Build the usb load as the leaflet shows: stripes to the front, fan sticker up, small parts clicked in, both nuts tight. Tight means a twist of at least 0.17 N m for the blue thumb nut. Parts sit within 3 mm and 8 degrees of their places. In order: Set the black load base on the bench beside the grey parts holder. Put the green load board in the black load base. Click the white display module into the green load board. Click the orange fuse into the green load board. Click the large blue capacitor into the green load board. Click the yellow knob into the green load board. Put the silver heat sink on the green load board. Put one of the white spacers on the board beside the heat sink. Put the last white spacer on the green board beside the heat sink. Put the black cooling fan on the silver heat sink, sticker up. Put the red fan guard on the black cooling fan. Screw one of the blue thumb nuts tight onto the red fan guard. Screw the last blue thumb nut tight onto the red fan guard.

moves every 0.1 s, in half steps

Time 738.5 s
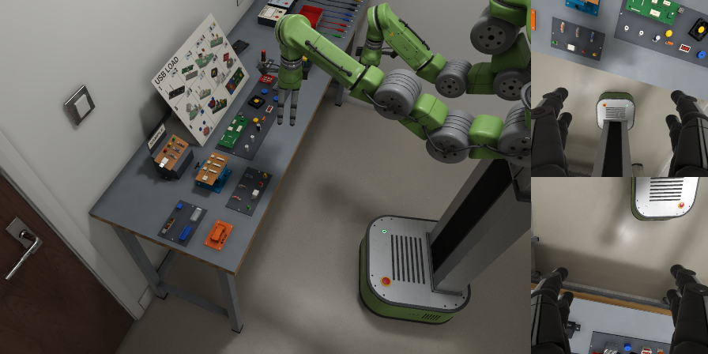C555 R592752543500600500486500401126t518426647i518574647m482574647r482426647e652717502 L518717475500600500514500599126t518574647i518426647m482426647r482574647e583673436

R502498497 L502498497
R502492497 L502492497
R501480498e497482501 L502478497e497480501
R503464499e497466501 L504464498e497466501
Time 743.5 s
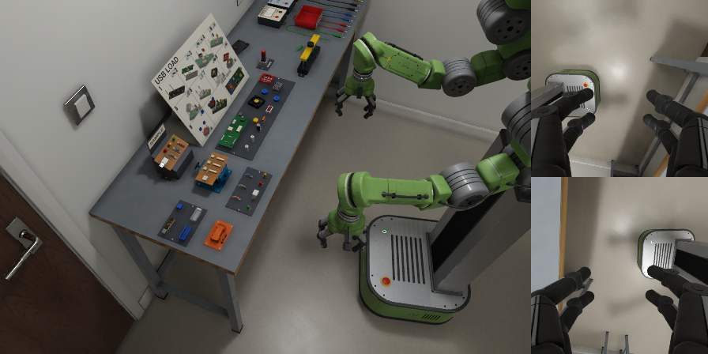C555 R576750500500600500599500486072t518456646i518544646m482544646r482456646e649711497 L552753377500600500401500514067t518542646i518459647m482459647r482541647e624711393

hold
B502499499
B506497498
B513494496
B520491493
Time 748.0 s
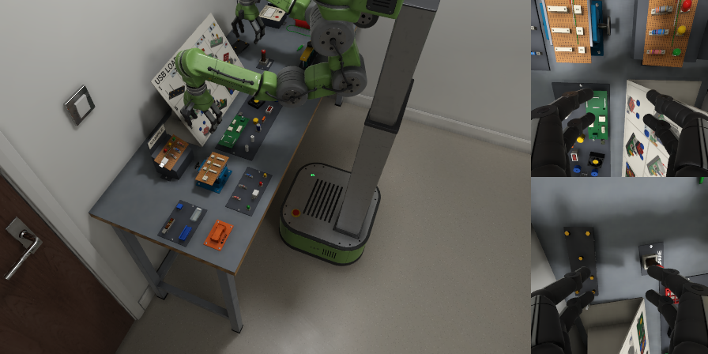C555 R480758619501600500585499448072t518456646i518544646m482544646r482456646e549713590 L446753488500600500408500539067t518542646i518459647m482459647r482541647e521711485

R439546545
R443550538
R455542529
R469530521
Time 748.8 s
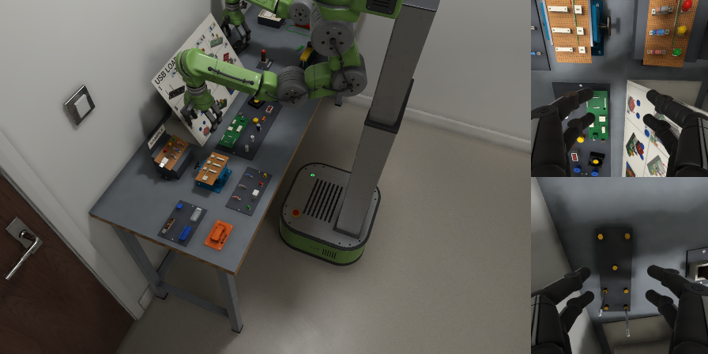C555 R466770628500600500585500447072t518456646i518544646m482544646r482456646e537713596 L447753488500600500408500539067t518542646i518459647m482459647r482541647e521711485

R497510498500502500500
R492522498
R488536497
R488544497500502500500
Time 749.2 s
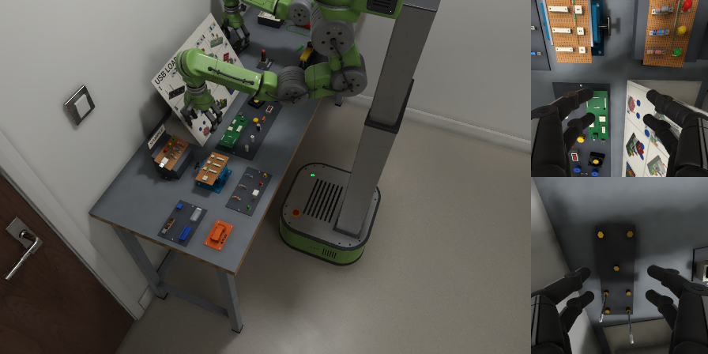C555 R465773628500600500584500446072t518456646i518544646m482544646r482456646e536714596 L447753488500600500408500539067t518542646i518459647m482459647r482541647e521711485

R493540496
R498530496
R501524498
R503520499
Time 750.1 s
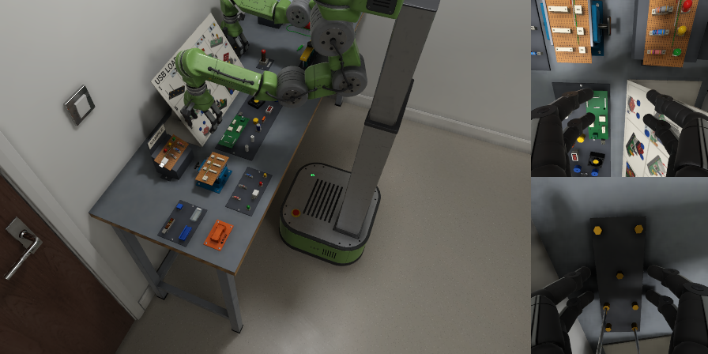C555 R463783627500600500584500445071t518456646i518543646m482543646r482456646e534716597 L447753488500600500408500539067t518542646i518459647m482459647r482541647e521711485

Rt500505500i500495500m500495500
Rt500505500i500495500m500495500r500505500
Rt500505500i500495500m500495500r500505500
Rt500505500i500495500m500495500r500505500
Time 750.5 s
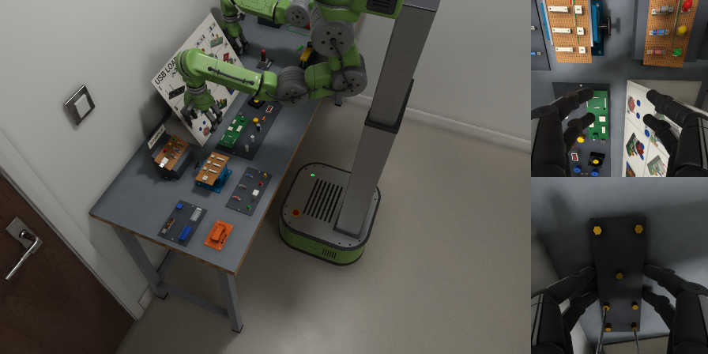C555 R463783627500600500584500445059t518463646i518538646m482538646r482462646e534716596 L447753488500600500408500539067t518542646i518459647m482459647r482541647e521711485

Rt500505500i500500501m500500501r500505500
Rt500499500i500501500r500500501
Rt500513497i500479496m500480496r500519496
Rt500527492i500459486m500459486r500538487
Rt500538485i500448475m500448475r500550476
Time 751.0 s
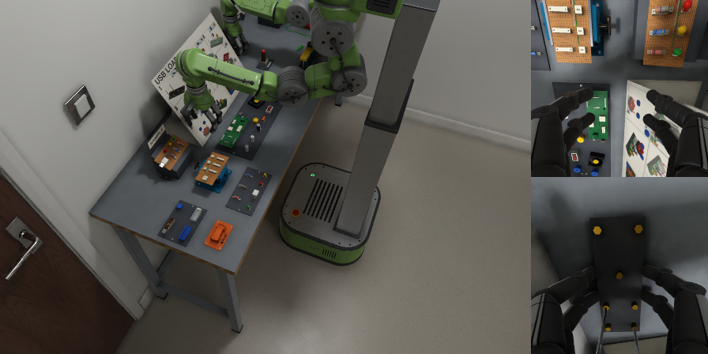C555 R463783627500600500584500445054t518465646i518535646m482535646r482465646e534716597 L447753488500600500408500539067t518542646i518459647m482459647r482541647e521711485

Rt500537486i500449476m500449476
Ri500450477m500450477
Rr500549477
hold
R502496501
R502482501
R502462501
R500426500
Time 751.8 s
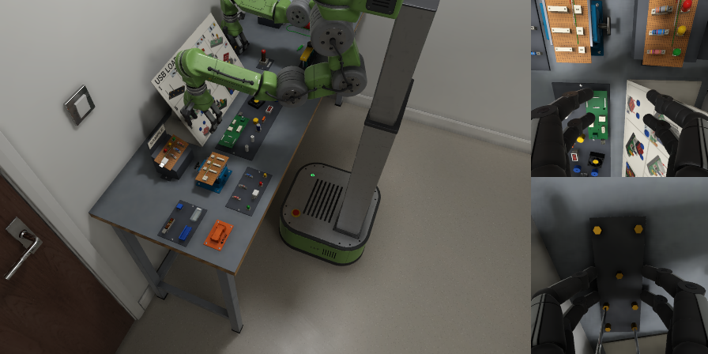C555 R464781627501600500584499445053t518466646i518535646m482535646r482466646e535716596 L446753488500600500408500539067t518542646i518459647m482459647r482541647e521711485

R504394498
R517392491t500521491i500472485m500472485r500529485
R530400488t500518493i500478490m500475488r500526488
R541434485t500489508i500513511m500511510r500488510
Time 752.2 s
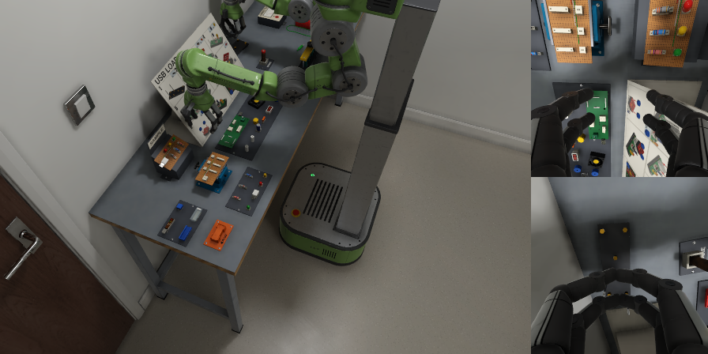C555 R466760626499600500584501445000t518492641i518502638m482505639r482495639e537710596 L447753488500600500408500539067t518542646i518459647m482459647r482541647e521711485

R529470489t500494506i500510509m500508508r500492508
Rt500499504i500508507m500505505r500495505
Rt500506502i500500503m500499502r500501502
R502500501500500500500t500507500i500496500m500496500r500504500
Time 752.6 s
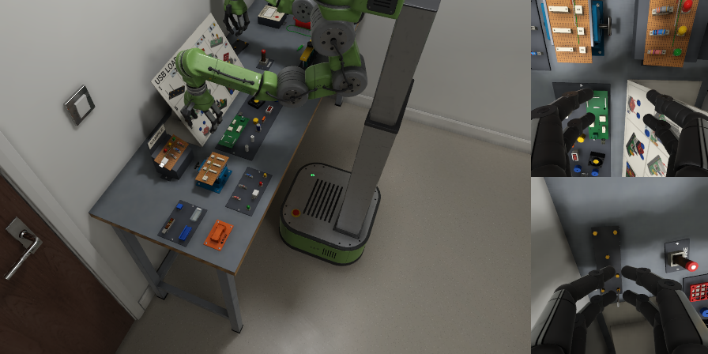C555 R469756625500600500584500445005t518489647i518510647m482511646r482489647e539709595 L447753488500600500408500539067t518542646i518459647m482459647r482541647e521711485

Rt500501500i500501500m500501500r500499500
R502500501t500491500i500509500m500508500r500493500
R498506503t500485500i500515500m500514500r500487500
R496510507t500482500i500518500m500517500r500483500
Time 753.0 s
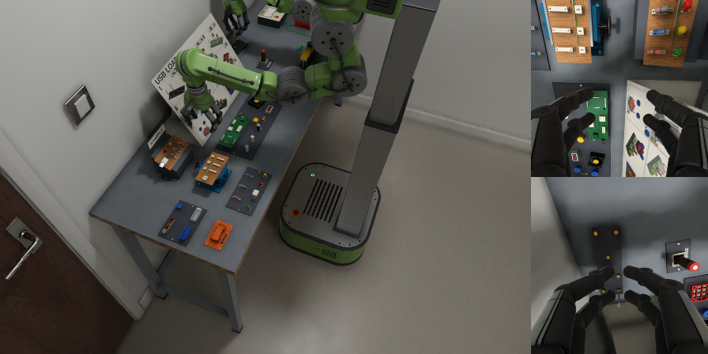C555 R469757625500600500584500445016t518484647i518515647m482516646r482484647e539710595 L447753488500600500408500539067t518542646i518459647m482459647r482541647e521711485

R495512509500498500500t500482500i500519500m500518500r500482500
R495514509t500483500i500519500m500518500r500481500
R495514509t500484500i500517500m500517500r500482500
R495514509m500512500r500488500
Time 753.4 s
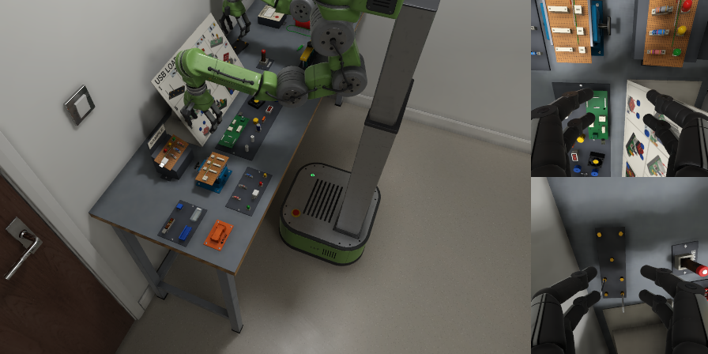C555 R467760627500600500584500446060t518462647i518538647m482537647r482463647e537710596 L446753488500600500408500539067t518542646i518459647m482459647r482541647e521711485

R495512509500498500500
R496514507
R496516507
R495518504i500501500
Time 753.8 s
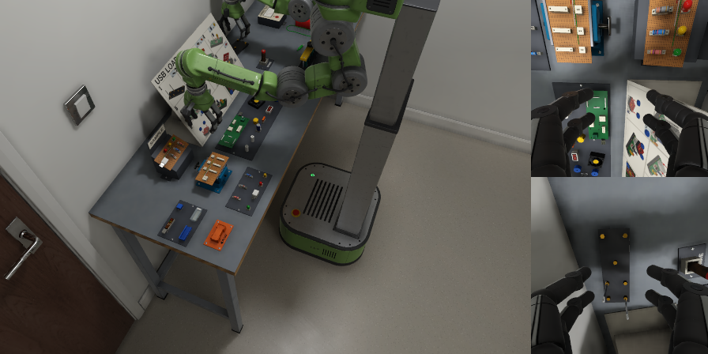C555 R466763629500600500585500447071t518456647i518543647m482543647r482457647e536710597 L447753488500600500408500539067t518542646i518459647m482459647r482541647e521711485

R495522501
R494526499
R495530497
R496532495
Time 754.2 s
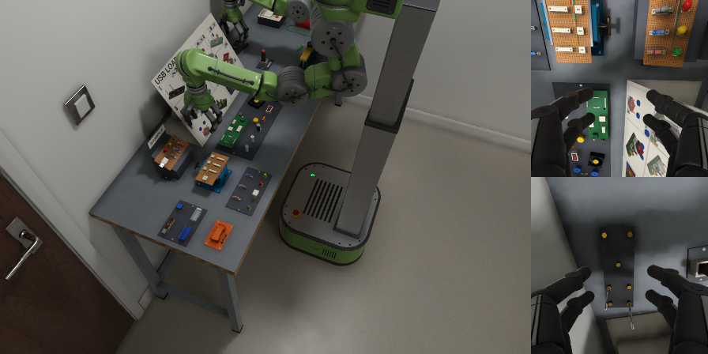C555 R464769629500600500585500447071t518456647i518544647m482544647r482456647e535712597 L447753488500600500408500539067t518542646i518459647m482459647r482541647e521711485

R496532495
R496530495
R499532495
R499528497
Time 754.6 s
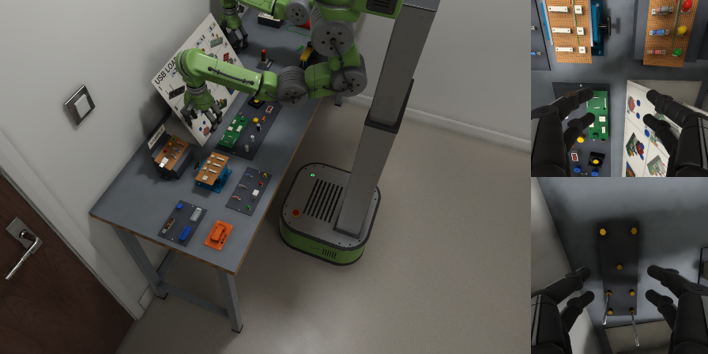C555 R463775628500600500585500447071t518456647i518544647m482544647r482456647e534714597 L447753488500600500408500539067t518542646i518459647m482459647r482541647e521711485

R501526498
R501522498
R503524499
R503522499
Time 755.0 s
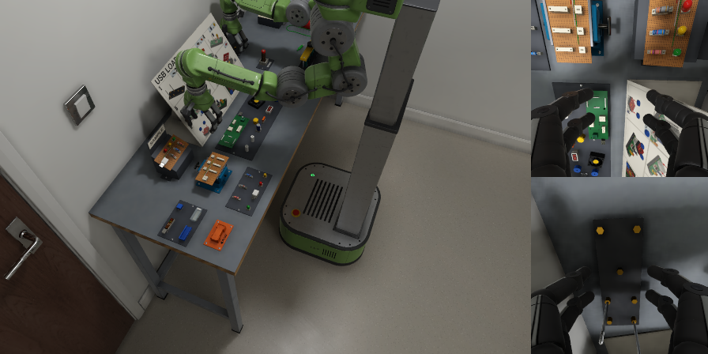C555 R463781628500600500585500447071t518456647i518544647m482544647r482456647e534715597 L447753488500600500408500539067t518542646i518459647m482459647r482541647e521711485

R503522499
R502512501
R503506499
hold
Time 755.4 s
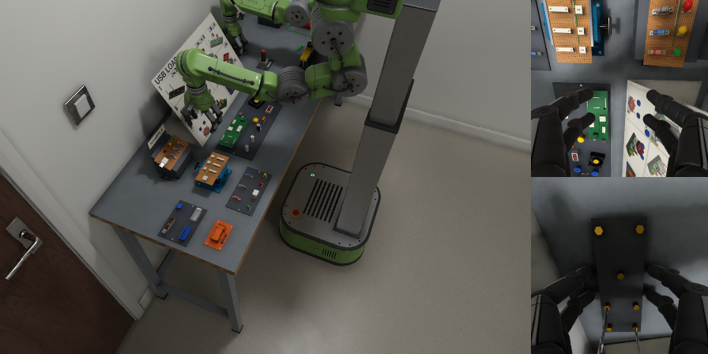C555 R463783628500600500585500447072t518456647i518544647m482544646r482457646e534716597 L447753488500600500408500539067t518542646i518459647m482459647r482541647e521711485

Rt500501499i500499500m500499500r500501500
Rt500504499i500495500m500495500r500505500
Rt500505500
Rt500505500m500495500r500505500
Rt500505500i500495500m500495500r500505500
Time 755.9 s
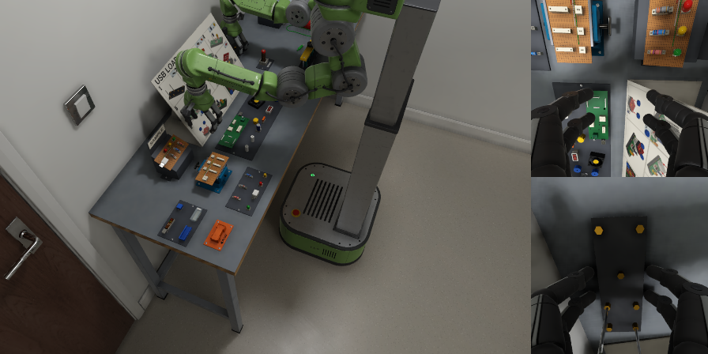C555 R463783628500600500585500447065t518461647i518542646m482541646r482459646e534716597 L447753488500600500408500539067t518542646i518459647m482459647r482541647e521711485

Rt500505500i500495500m500495500r500505500
Rt500505500i500495500m500495500r500505500
Rt500505500i500495500m500495500r500505500
Rt500499500i500495500m500500501r500505500
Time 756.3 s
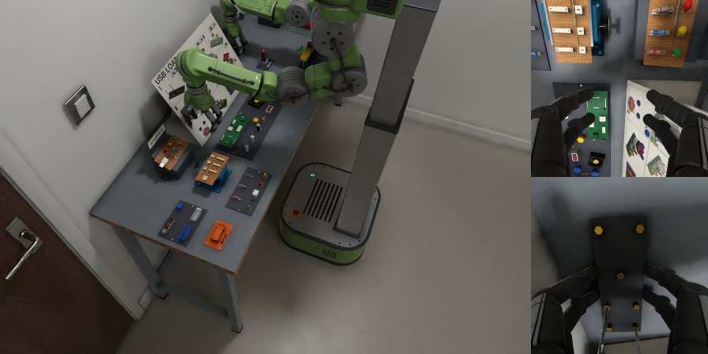C555 R463783628500600500585500447058t518465647i518539646m482539646r482463646e534716597 L447753488500600500408500539067t518542646i518459647m482459647r482541647e521711485

Ri500500501r500505500
Rr500505500
Rt500502500i500497500m500497500r500502500
Rt500519496i500473494m500473494r500525494
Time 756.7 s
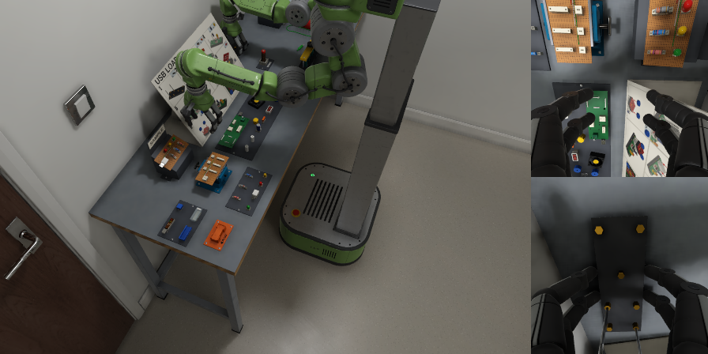C555 R463783628500600500585500447058t518465647i518539647m482539647r482466646e533716597 L447753488500600500408500539067t518542646i518459647m482459647r482541647e521711485

Rt500534488i500453482m500452482r500545481
Rt500540482i500443472m500443472r500554471
Ri500445472
Rm500445473
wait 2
R504494500
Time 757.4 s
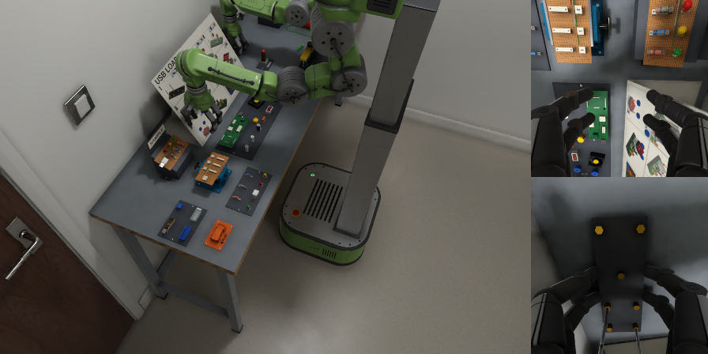C555 R463783628500600500585500447053t518468646i518537646m482537646r482468646e534716597 L447753488500600500408500539067t518542646i518459647m482459647r482541647e521711485

R504482500
R503460499
R500436500
R501406498
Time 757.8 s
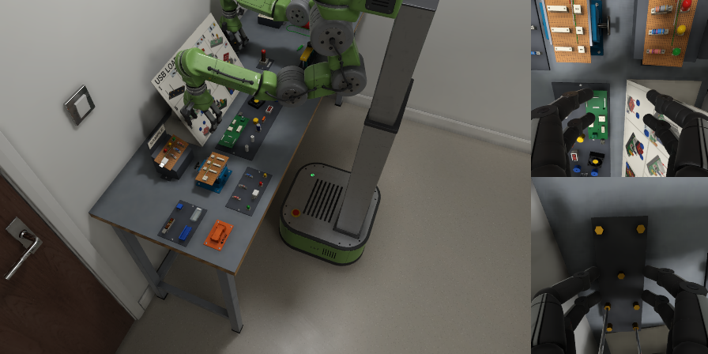C555 R463776628500600500585500447053t518468646i518537646m482537646r482468646e534715597 L446753489500600500408500539067t518542646i518459647m482459647r482541647e521711485

R506390497
R525390489
R546410481
R573438471
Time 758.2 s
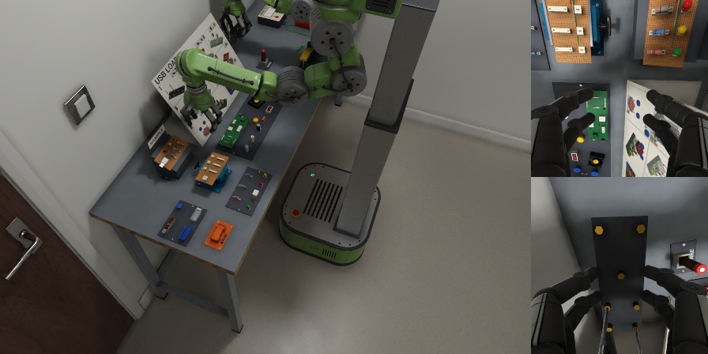C555 R469756625499600500585501447053t518468646i518537646m482537646r482468646e538710595 L446753488500600500408500539067t518542646i518459647m482459647r482541647e521711485

R591464463
R602484453
R599490446
R585496429499498497500
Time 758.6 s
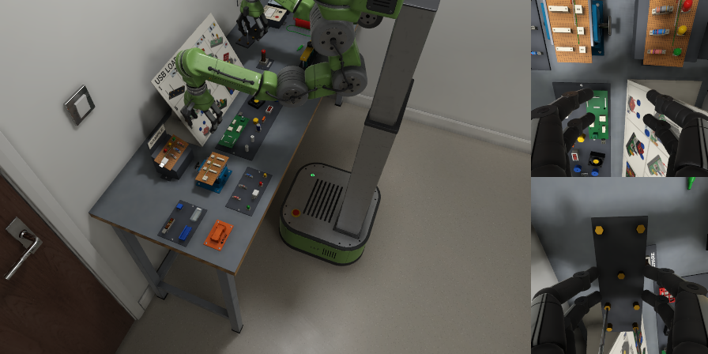C555 R489754616499600501585501447053t518468646i518537646m482537646r482468646e555713587 L447753488500600500408500539067t518542646i518459647m482459647r482541647e521711485

R565498413499494497500e572496456 Le497502501
R538498399499492497500e553492461 Le497504501
R515496391498492499500e532498470
R498496388498492499500e511504477
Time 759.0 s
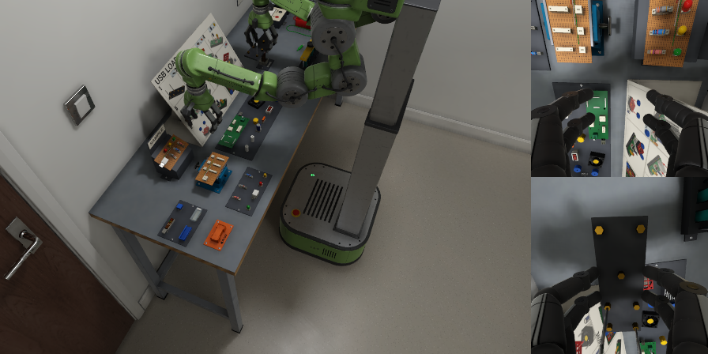C555 R495754595500600501587501451053t518468646i518537646m482537646r482468646e567714580 L447753488500600500408500539067t518542646i518459647m482459647r482541647e521711485

R489496389498490499500e498502480
R485496387498490499500e491500481
R487496388498490499500e488494481
R488496391497492501500e484492479
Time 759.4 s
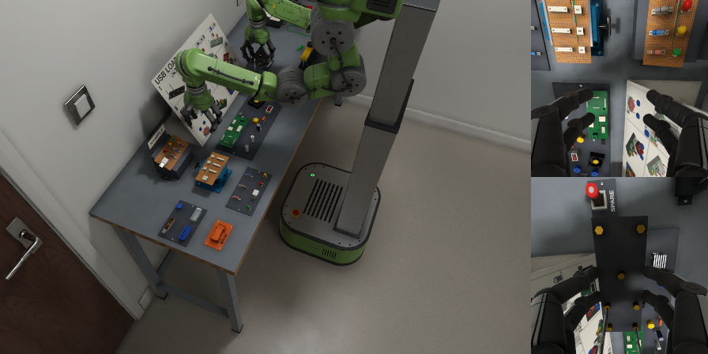C555 R492754573500600501590500457053t518468646i518537646m482537646r482468646e566714575 L446753488500600500408500539067t518542646i518459647m482459647r482541647e521711485

R490494399497492501500e480496479
R493496422497494501500e481500482
R495496449e486498487
R498494476e492496493
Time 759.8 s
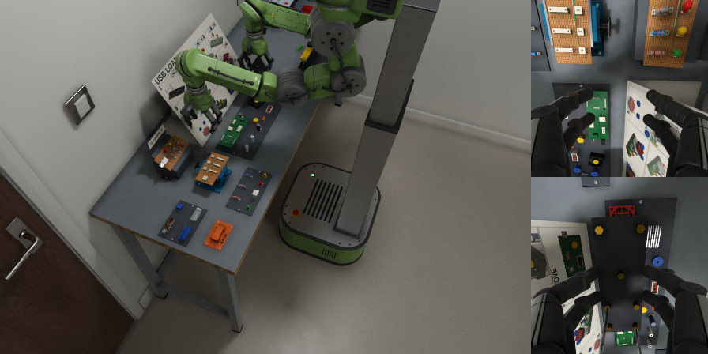C555 R490754558500600500592500460053t518468646i518537646m482537646r482468646e563714572 L446753488500600500408500539067t518542646i518459647m482459647r482541647e521711485

Re497498498
R502494501500498500500
hold
hold
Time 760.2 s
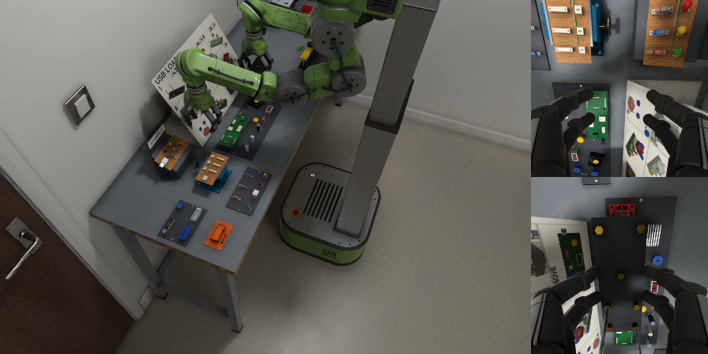C555 R490754558501600501592500461053t518468646i518537646m482537646r482468646e562713572 L447753488500600500408500539067t518542646i518459647m482459647r482541647e521711485

R503496499499500502500 B499500500
B492500500
B479499501
B463498502
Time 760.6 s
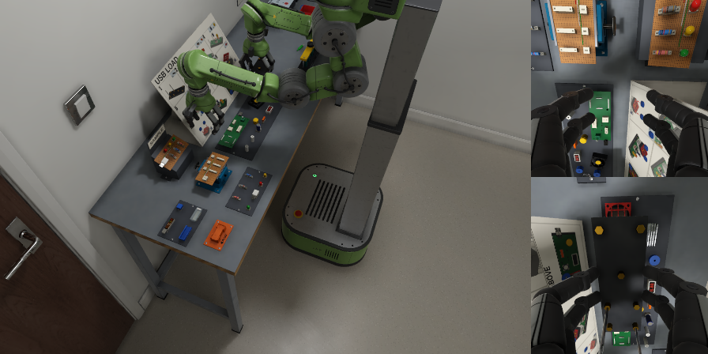C555 R493755556501600500592499461053t518468646i518537646m482537646r482468646e566714570 L450754487501600500408501539067t518542646i518459647m482459647r482541647e524711484

B450498503
R516488496 B441498503
B437497503
B438497502
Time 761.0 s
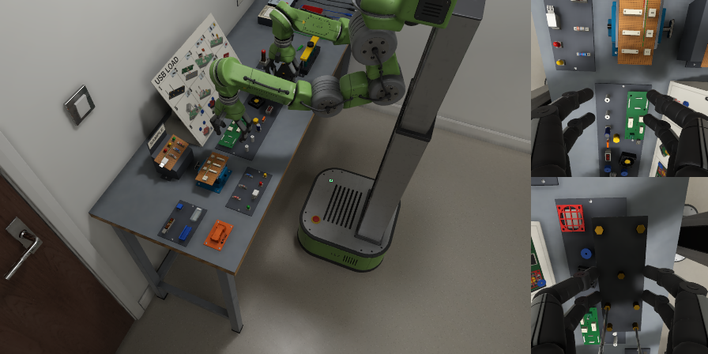C555 R518753546499600500592501462053t518468646i518537646m482537646r482468646e587714562 L475752476500600501408499538067t518542646i518459647m482459647r482541647e546711476

B445498502
B456498502
B470498502
B485499501
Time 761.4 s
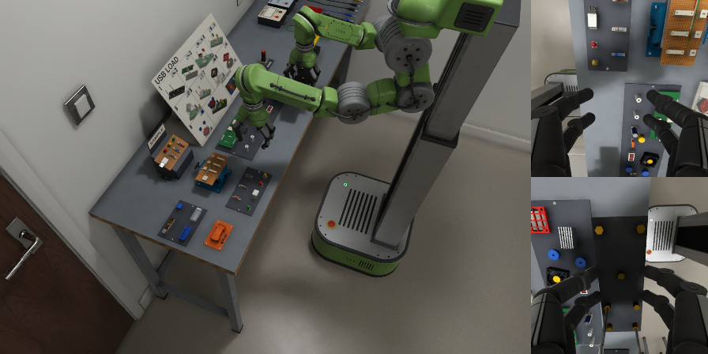C555 R533754540499600500593501462053t518468646i518537646m482537646r482468646e604714556 L491752470499600501407499538067t518542646i518459647m482459647r482541647e563711469

hold
hold
hold
hold
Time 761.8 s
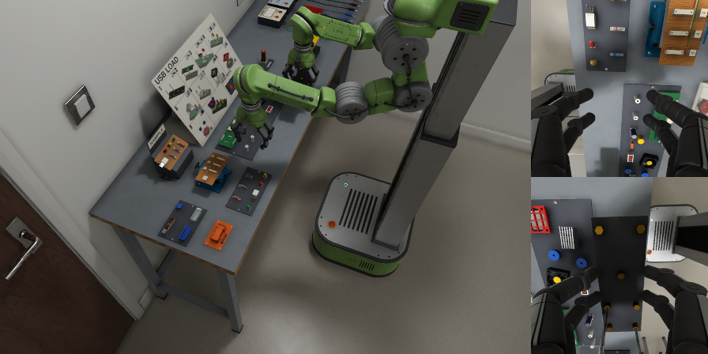C555 R531754541500600500593500462053t518468646i518537646m482537646r482468646e605714556 L489753471500600500407500538067t518542646i518459647m482459647r482541647e564711469

hold
hold
hold
hold
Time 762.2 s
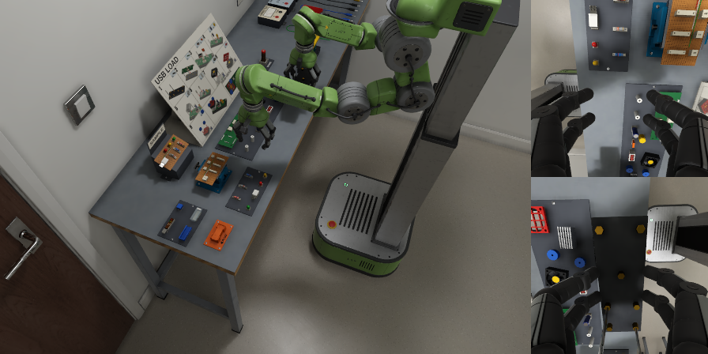C555 R533754541500600500593500462053t518468646i518537646m482537646r482468646e605714556 L491752470500600500407500538067t518542646i518459647m482459647r482541647e565711469

hold
hold
R503510499
R505530499
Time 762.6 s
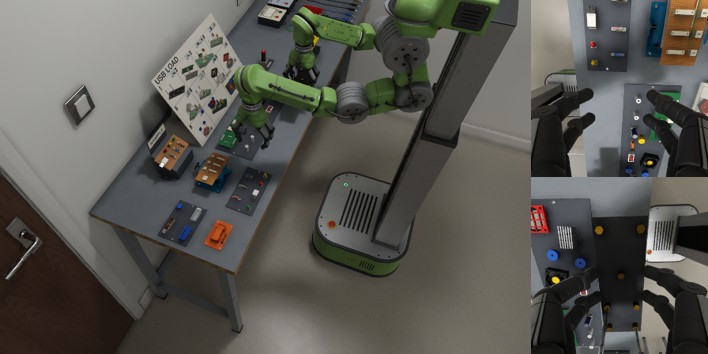C555 R532756541500600500593500462053t518468646i518537646m482537646r482468646e605714556 L490753470500600500407500538067t518542646i518459647m482459647r482541647e564711469

R506562501
R503584502
R503594502
R502590501
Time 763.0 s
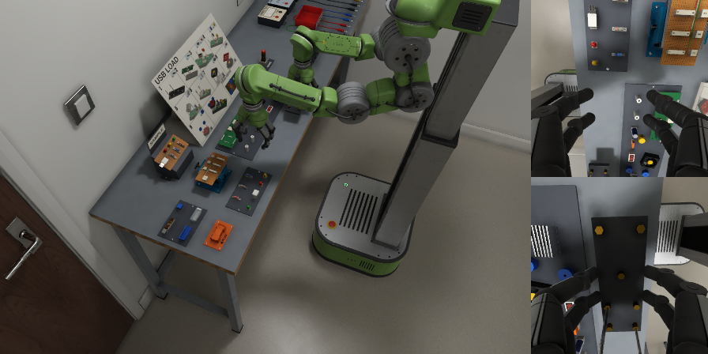C555 R532773541500600500593500462053t518468646i518537646m482537646r482468646e607723556 L490753470500600500407500538067t518542646i518459647m482459647r482541647e564711469

R504568500
R504542500
R504522500
R503514499
